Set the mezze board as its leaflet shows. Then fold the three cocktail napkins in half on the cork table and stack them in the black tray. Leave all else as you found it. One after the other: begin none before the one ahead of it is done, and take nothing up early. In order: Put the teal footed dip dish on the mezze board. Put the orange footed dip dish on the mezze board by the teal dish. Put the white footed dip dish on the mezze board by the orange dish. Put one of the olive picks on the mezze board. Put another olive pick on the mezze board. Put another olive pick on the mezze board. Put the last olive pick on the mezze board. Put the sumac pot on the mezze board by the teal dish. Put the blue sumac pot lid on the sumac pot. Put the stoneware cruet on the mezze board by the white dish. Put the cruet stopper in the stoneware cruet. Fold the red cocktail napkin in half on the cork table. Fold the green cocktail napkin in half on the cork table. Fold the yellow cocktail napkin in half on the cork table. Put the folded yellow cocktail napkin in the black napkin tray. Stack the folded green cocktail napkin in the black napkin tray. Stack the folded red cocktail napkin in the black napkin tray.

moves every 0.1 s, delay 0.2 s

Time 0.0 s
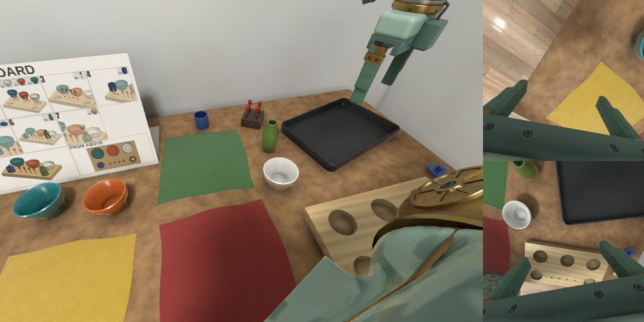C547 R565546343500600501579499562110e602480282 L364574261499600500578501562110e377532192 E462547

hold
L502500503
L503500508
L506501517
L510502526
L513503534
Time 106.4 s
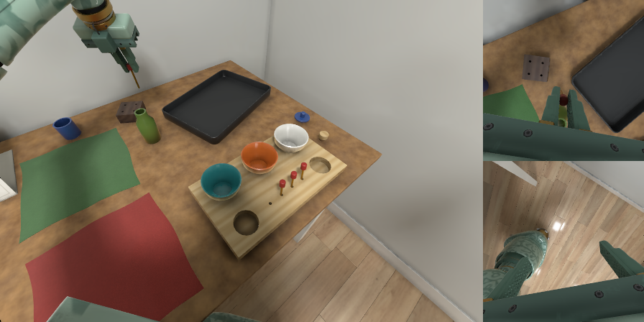C551 R626544257500600500598500481110e605478189 L427564383499596529600500502013e397536306 E511551

L537501469499510499500
L537501469498509499500
L537501470498509500500
L537501470499509500500
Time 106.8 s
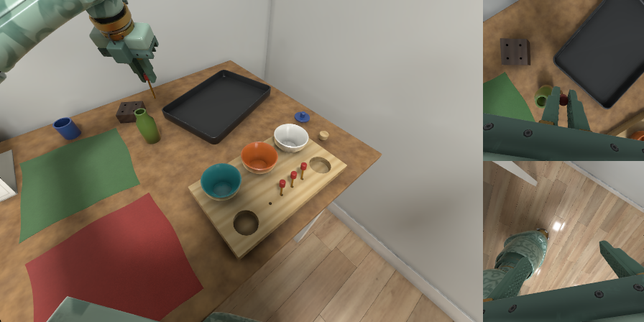C551 R626544257501600500598500481110e605478189 L442564371503596528599501489013e395536305 E511551

L537501470499509499500
L536500470499510499500
L536501470499510500500
L536501469499510500500
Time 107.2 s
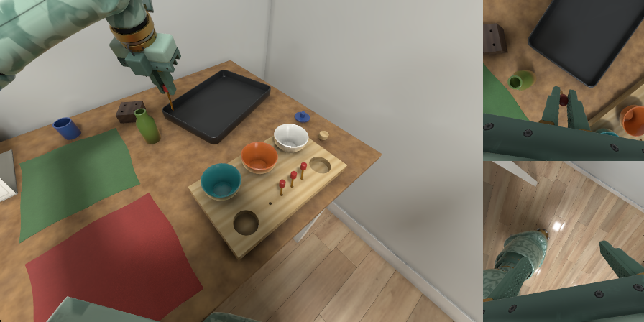C551 R626544257501600500598500481110e605478189 L457565359506596527597500476013e397535307 E511551

L536501469499511500500
L535502469499510500500
L534502469499509500500
L534501469499509499500e521500510
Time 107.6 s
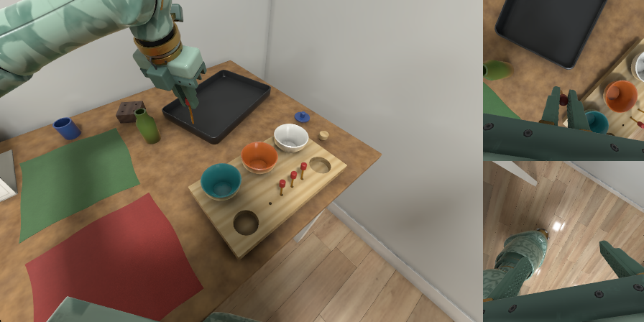C551 R626544257501600500598499481110e605478189 L473565346510596525592501462013e402533310 E511551

L534502469499509499500e524501510
L534503469499509500500e525498510
L534503468500509500500e528497510
L534503468500510500500e530499509
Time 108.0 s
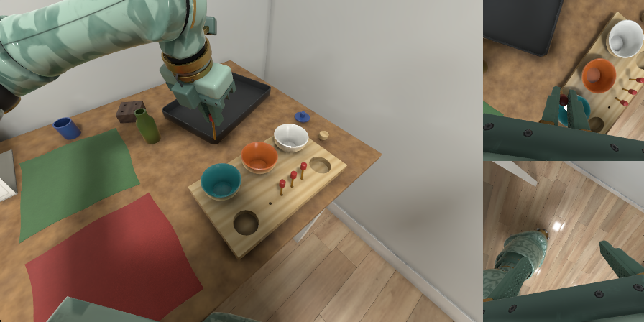C551 R626544257501600500598499481110e605478189 L487566333513597522587500450013e411532314 E511552

L533503468499510500500
L533503468499510500500
L532505468500510500500
L531508470500510499500
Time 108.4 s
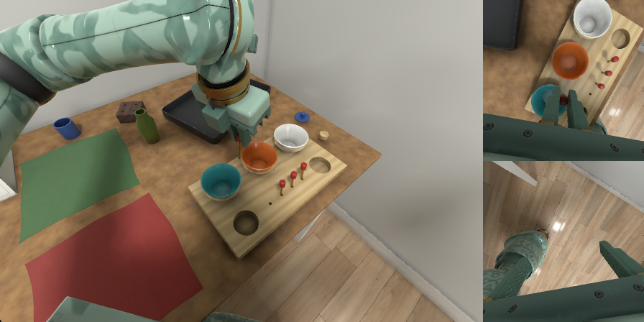C551 R626544257501600500598499481110e605478189 L500568322515597521580500440013e424531318 E511552

L528514473500509499500e531513503
L518525482e521524502
L509534490499502500500
L502530496
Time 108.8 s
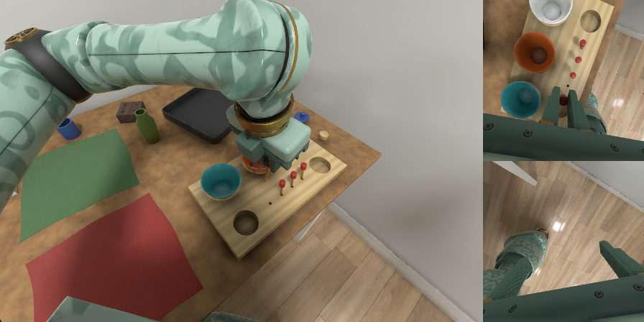C551 R626544257501600500598499481110e605478189 L515572308518597518569500428013e438532320 E511551

L500521499
L500510500
L500503500
hold
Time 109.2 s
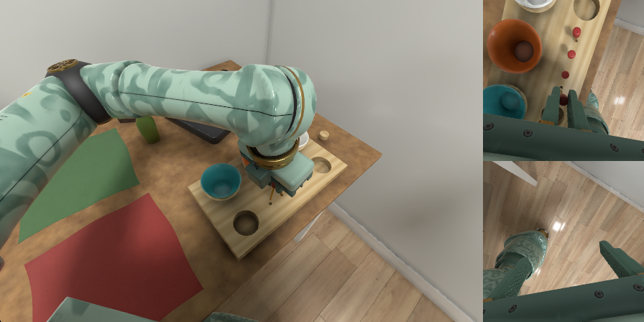C551 R626544257501600500598500481110e605478188 L517583306518597517568500427013e440542320 E511551

hold
L499501499501500499500
L499503499502500498500
L499503499502500497500
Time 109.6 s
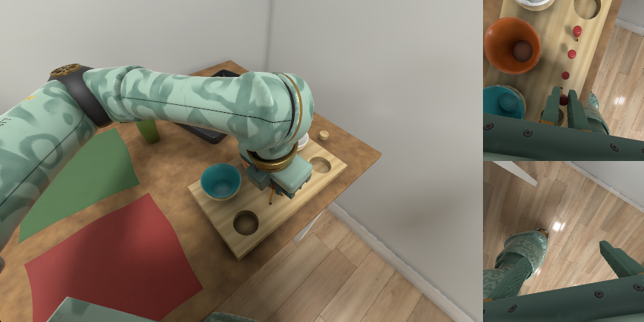C551 R626544257501600500598500481110e605478189 L517584306518597517568500427013e440543320 E511551

L499503499501500497500
L500503499
L500503499
L500503499
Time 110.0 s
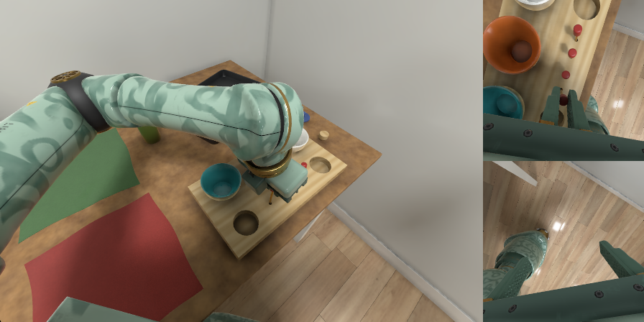C551 R626544257500600500598500481110e605478189 L517586305522596519568499427013e439545319 E511551

L500504500
L500504500
L500504500
L500504499
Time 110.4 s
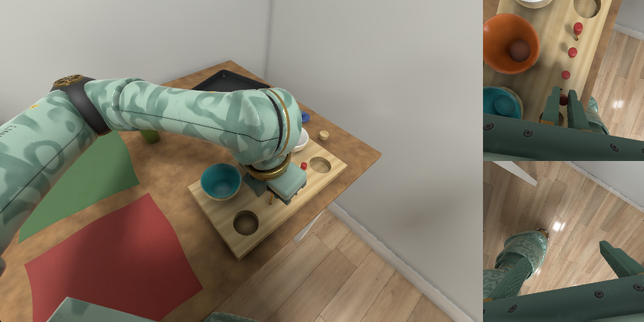C551 R626544257501600500598500481110e605478189 L517588305522596519568499427013e438547319 E511551

L500504499
L499504500
L499505500
L500505500e500508498
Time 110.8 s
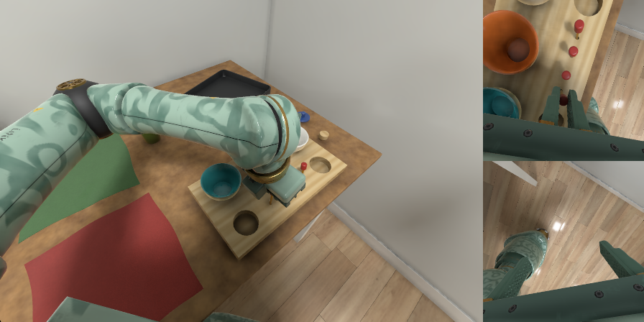C551 R626544257501600500598500481110e605478189 L517590305522596519568499427013e438548319 E511551

L500505499
L500505499
L500505499500500500497
hold
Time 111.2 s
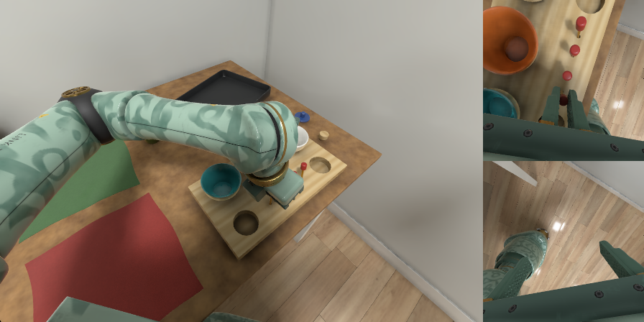C551 R626544257501600500598500481110e605478189 L517592305522596519568499427013e438551318 E511551

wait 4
L500501500
L500500500
hold
hold
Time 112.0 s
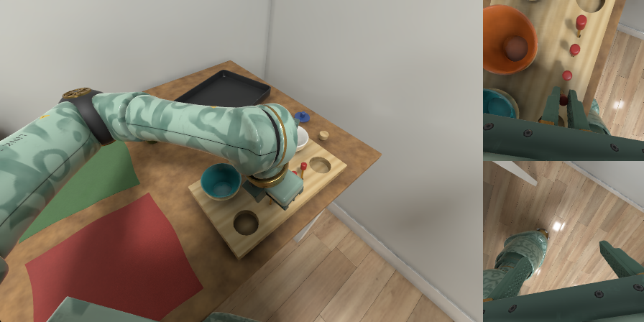C551 R626544257500600500598500481110e605478189 L517592305522596519568499427013e438551318 E511551

L499500500500500500511
hold
hold
hold
hold
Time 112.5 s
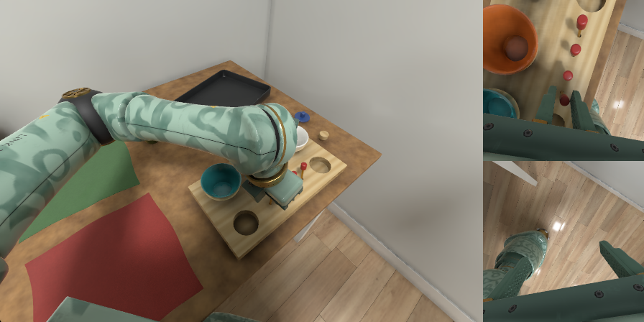C551 R626544257501600500598500481110e605478189 L517593305522596519568499427024e438551318 E511551

hold
hold
hold
L500494499
L500487499
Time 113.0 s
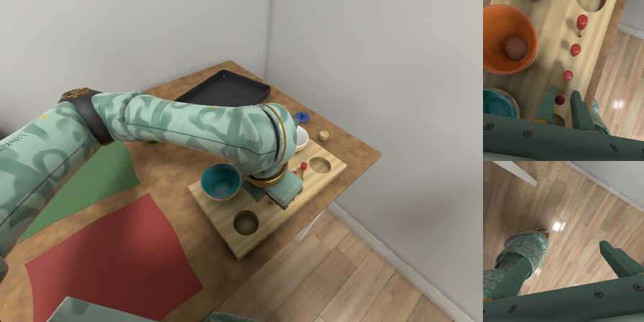C551 R626544257501600500598500481110e605478189 L517593305522596519568499427024e438551318 E511551

L500476500
L499468501
L492464503500499500500e494471503
L483466507500497501500e484474501
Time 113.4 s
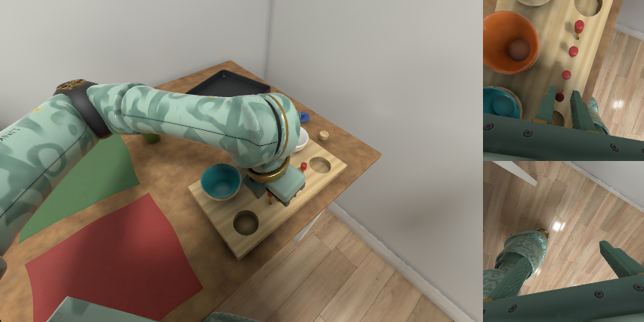C551 R626544257501600500598500481110e605478189 L517587305522596519568499427024e438547319 E511551

L472478513499493501500
L467489515498490501500
L476497510498492501500
L491499504
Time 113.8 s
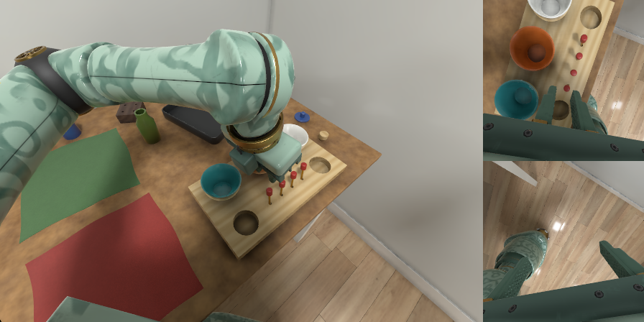C551 R626544257500600500598500481110e605479189 L510575309521596520572499430024e432536320 E511551

hold
hold
L482500508499496501540
L465500517499491501540
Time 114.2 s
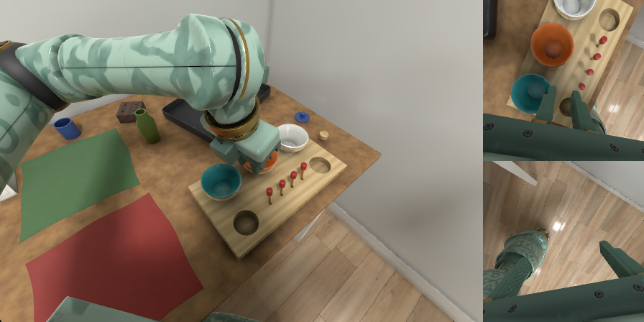C551 R626544257500600500598500481110e605479189 L504574311519596519576498435024e426535319 E511551

L456499520498488501540e459501488
L456499520498488502513e461502486
L457500520498489502500
L458499520498489502500
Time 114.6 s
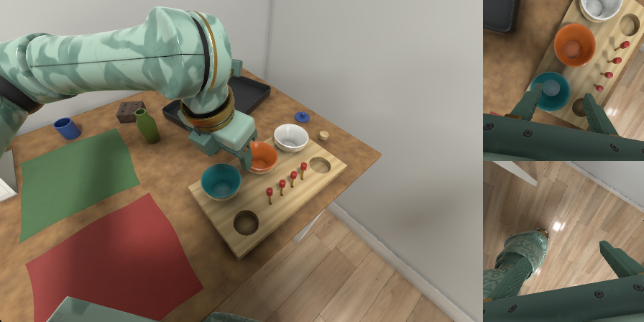C551 R626544257500600500598500481110e605479189 L493574317516597519583498444066e415534316 E511551

L457499519498489502500
L457500519499489502500
L457500519499489502500
L457500518498489502500
